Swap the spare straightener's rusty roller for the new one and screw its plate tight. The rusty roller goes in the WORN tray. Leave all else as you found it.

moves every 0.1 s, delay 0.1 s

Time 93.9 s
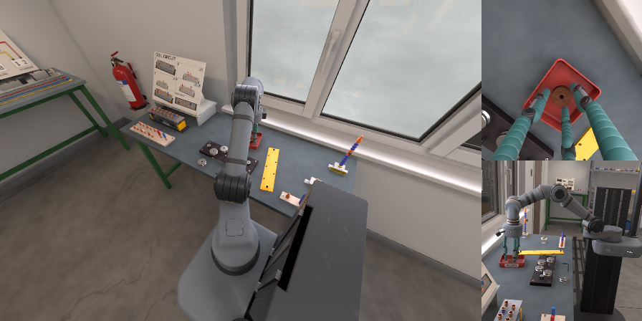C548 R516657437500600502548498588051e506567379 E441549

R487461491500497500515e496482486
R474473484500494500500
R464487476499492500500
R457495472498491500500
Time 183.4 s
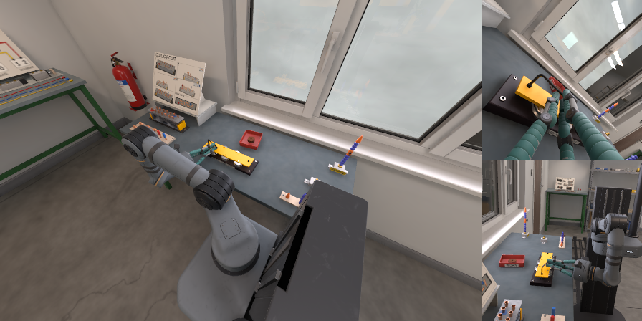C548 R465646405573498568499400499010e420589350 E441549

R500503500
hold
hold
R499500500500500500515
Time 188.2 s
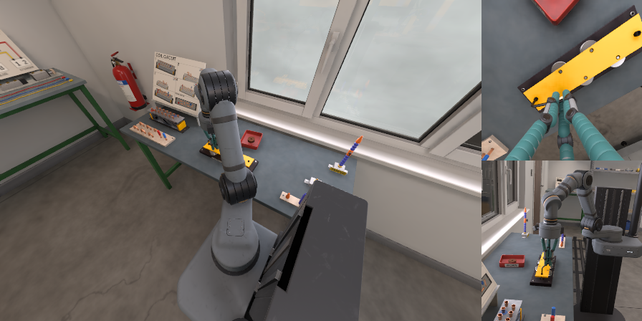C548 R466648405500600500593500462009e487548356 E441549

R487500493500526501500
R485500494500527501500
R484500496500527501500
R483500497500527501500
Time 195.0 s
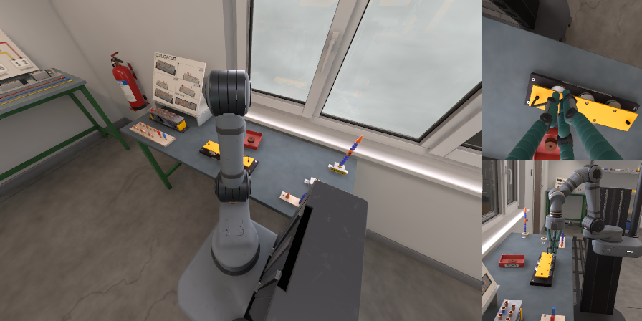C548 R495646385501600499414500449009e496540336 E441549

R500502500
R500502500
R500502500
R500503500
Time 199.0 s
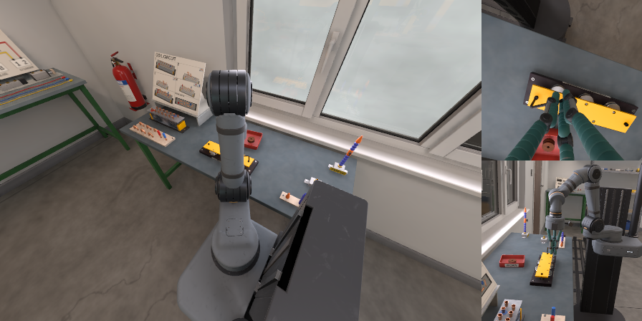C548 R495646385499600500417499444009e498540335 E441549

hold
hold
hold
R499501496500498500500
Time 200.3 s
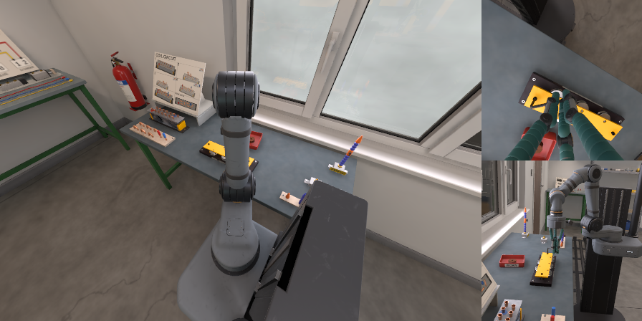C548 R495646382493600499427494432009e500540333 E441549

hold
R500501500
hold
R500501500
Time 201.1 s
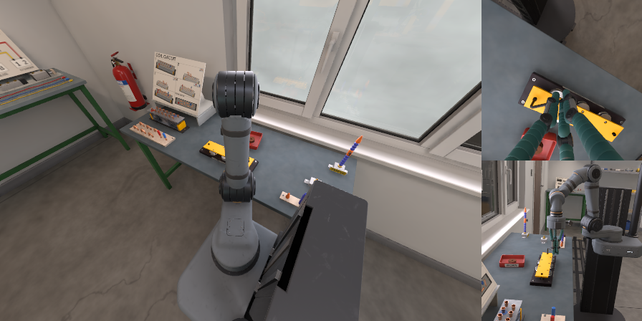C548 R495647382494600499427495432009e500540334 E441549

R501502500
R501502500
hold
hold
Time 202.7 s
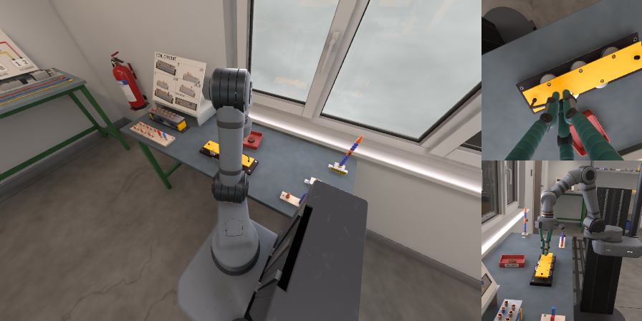C548 R498648397495600503402495521009e497542344 E441549

R517501512501529500500
R519501510501529499500
R521501509501529499500
R522501507501529499500
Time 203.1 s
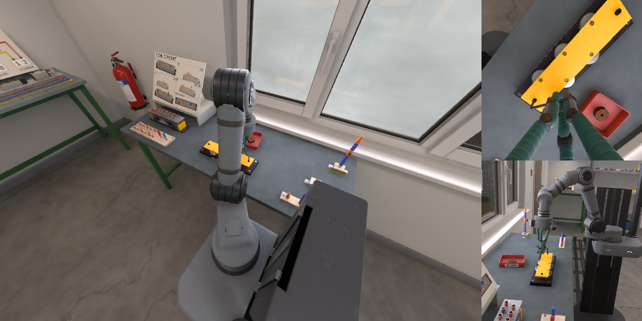C548 R504648401497600505419494558009e498543347 E441549

R523501505501529499500
R524500502501529498500
R525500500501529498500
R525501497501529499500
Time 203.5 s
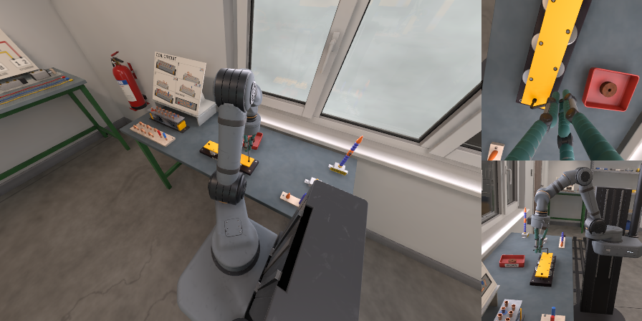C548 R510648403499600506449494586009e499544348 E441549

R525501495500529499500
R525501492500529498500
R525501489499529498500
R524501487499529499500
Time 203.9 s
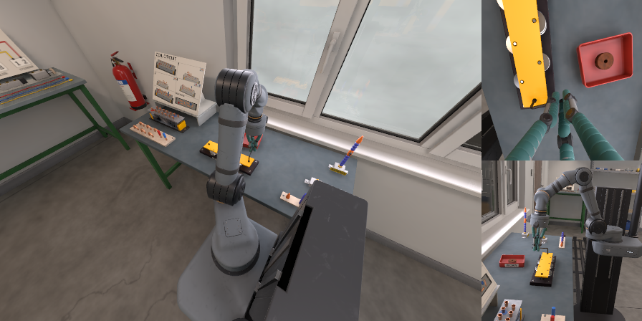C548 R517647401501600507487494599009e500544348 E441549

R523501485499528499500
R521501483499527499500
R519501481498525498500
R517501480498524499500
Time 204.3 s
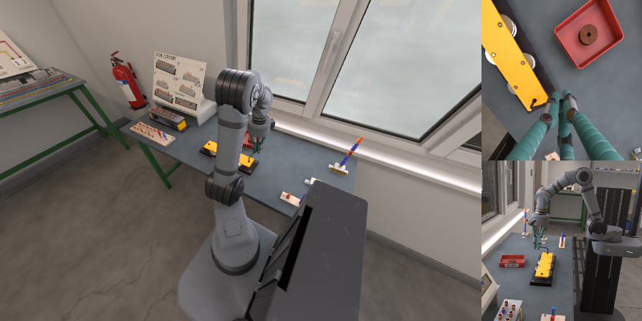C548 R522648398503600506525493596009e501544346 E441549

R515501479498523499500
R514501479498522499500
R512501478497520499500
R510501478497519500500
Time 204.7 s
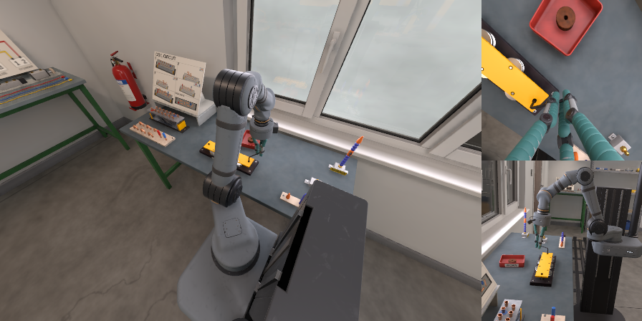C548 R526648394505600505554493584009e500544344 E441549

R509501478497518500500
R508501477497517500500
R506501477497516500500
R505501478497515500500
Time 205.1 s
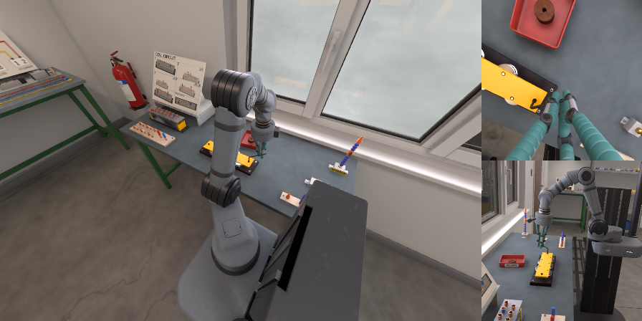C548 R527648390506600504572492569009e499543341 E441549

R504501481497510500500
hold
hold
R503501489497500500500
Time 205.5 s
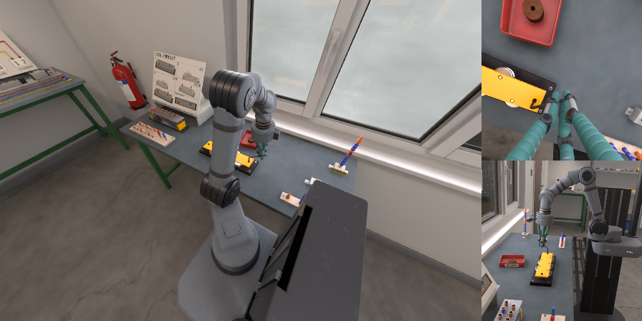C548 R527648388507600504578492562009e498543340 E441549

R503501494497498500500
R502501498497495500500
R501501503498492500500
R501501505499489500500
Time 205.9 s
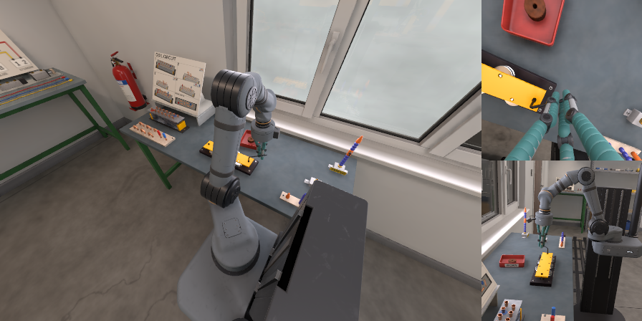C548 R527648390507600501575494566009e499544343 E441549

R500500506500488500500
R500498504500492499500
R501494502
R500483500501497499500
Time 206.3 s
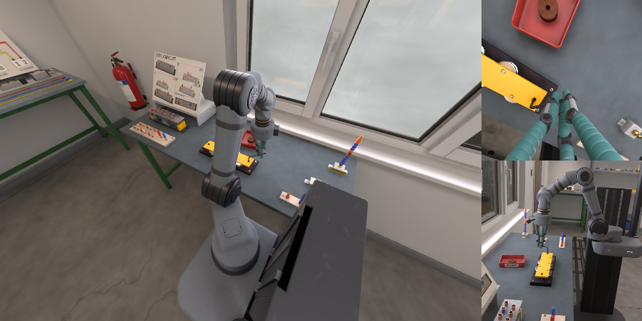C548 R526647392506600501566495575009e499544345 E441549

R496476498502494499500
R485481493505480497500e486490470
R473491488508464495500
R468497485510457492500
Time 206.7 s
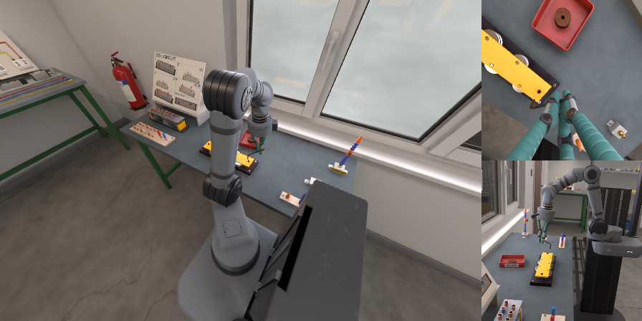C548 R522640390509599509548488587009e496541337 E441549

R467500485510457489500
R467501485509458486500e467500453
R468501486508459485500e463503458
R474501488506468486500e463502472
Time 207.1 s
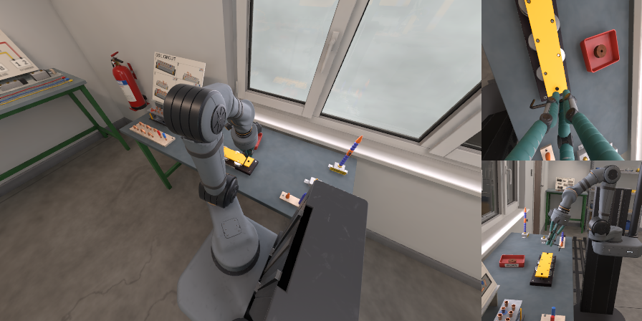C548 R508640383512594532483470594009e483539315 E441549

R482501491504477488500e467499485
R486501492503481490500e472498490
R486500492503481490500e478498489
R487500492503483490500e484499487
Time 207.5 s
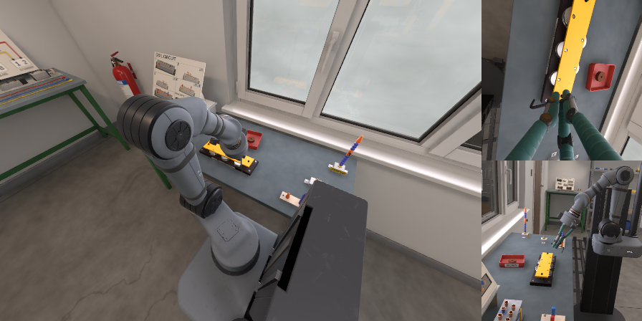C548 R500640380513589544447469579009e469540306 E441549

R489500494502486490500
R491501495502487490500
R490501495502487491500
R489501494502487491500
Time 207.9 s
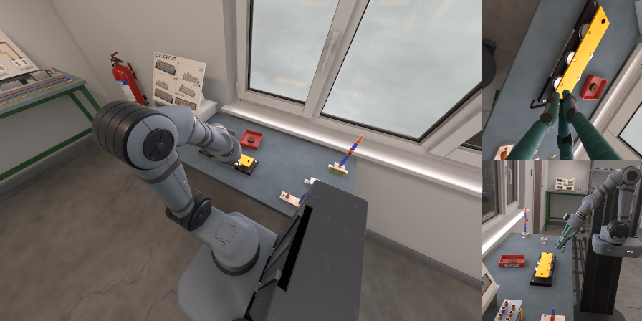C548 R495640377515584551427474563009e463539300 E441549

R490501494502487491500e502502482
R490501494503488490500e508505478
R490501492503488489500
R489501492502488488500
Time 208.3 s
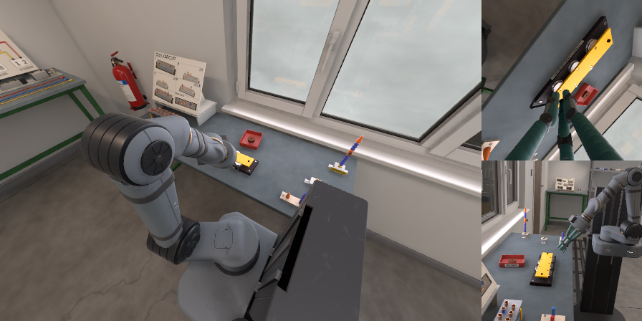C548 R490640375515580558414482547009e464540293 E441549

R488501495502488489500
R487501496503488489500
R486500494503486487500
R479501491504479479500
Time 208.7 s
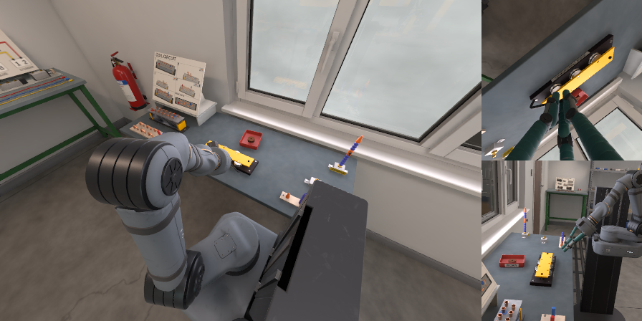C548 R486640372517575564405496530009e469543285 E441549

R472506488505473472500
R473517491506475472500
R480528496505482478500
R490536502502490488500
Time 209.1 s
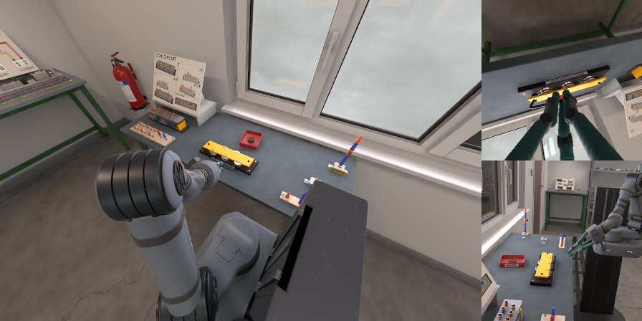C548 R476646368519562576405532497009e470546283 E441549

R499536505
R502528504
R502519503
R501513501
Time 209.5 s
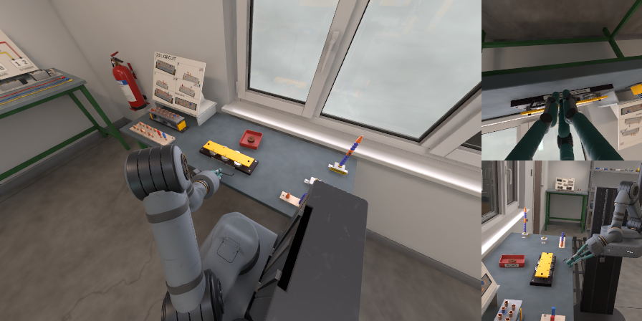C548 R475659369518560578408538493009e466557296 E441549

R501509500
hold
hold
R500500500500500500514
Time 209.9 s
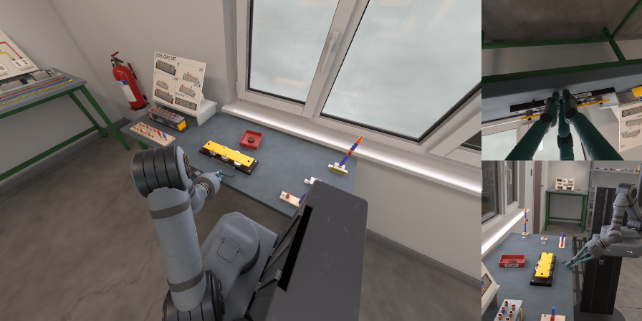C548 R475662370518560578408538493009e466560299 E441549

R500497500
hold
R501498500498500501500
R501499501493500504500
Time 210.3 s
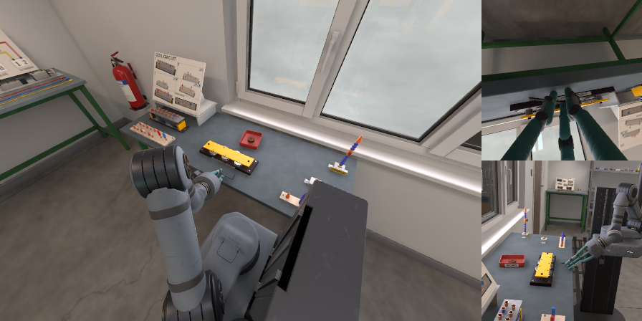C548 R475661370518560578408538492023e466560298 E441549

R501500502487500508500
R501500502484500509500
R501501501484500509500
R501501501484500509500
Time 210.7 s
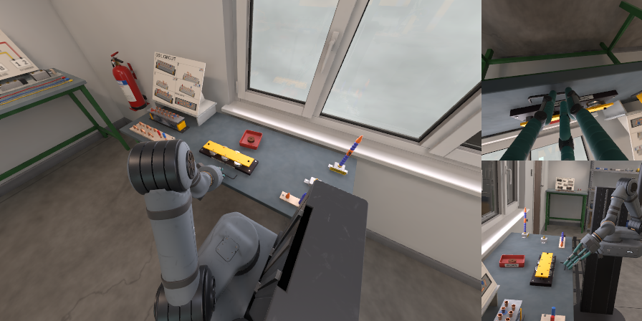C548 R475661370511575565404526487023e470553296 E441549

R501499501485500509500
R500491501491500506500
R499480500498500502540
R499468498505500498540
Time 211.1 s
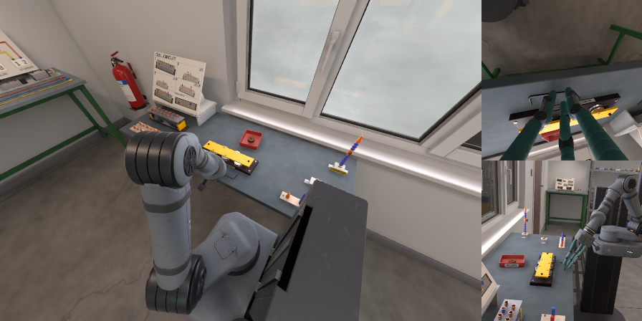C548 R476658370504586551402514483024e471549296 E441549

R499459498510500495540
R498453498513500492540
R498451498515500491540
R499457499514500492540
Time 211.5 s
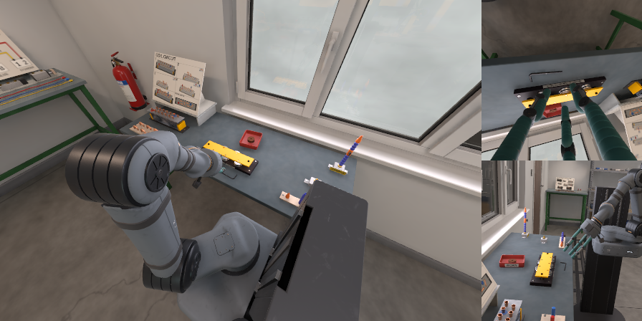C548 R475640370510576564404525486053e465541285 E441549

R500465498511500494540
R500480499506500496533
R500493500
hold
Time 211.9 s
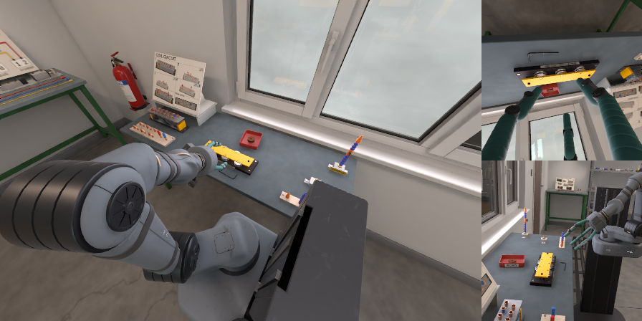C548 R475627369515566573406533489089e462539272 E441549

hold
hold
hold
hold
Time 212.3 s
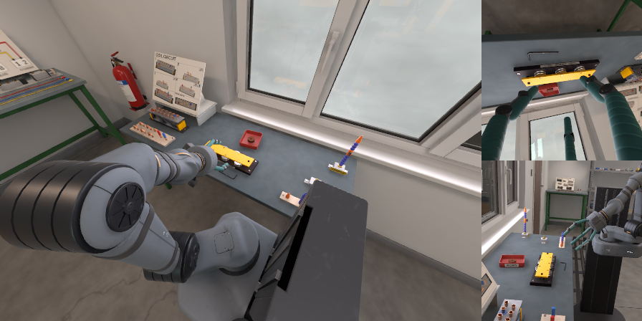C548 R475627369515566573406533489099e462539271 E441549

hold
hold
hold
hold
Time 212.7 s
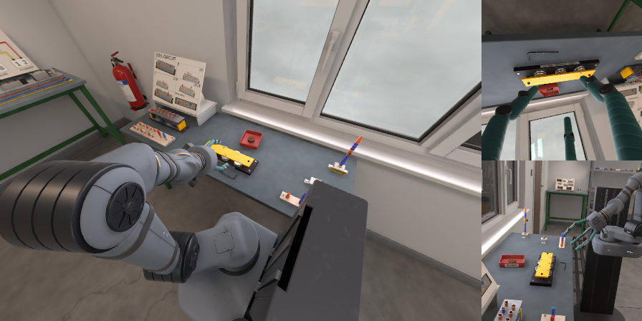C548 R475627369515566573406533489099e462539271 E441549

hold
hold
hold
hold
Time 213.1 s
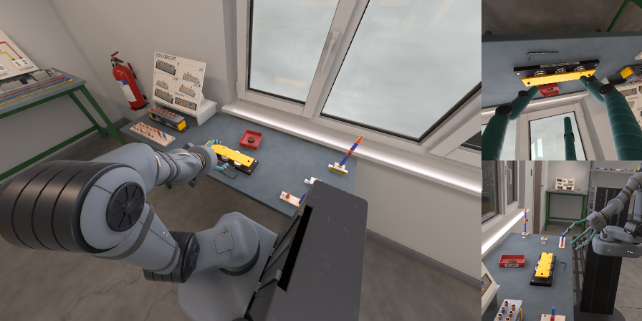C548 R475627369515566573406533489099e462539271 E441549

done
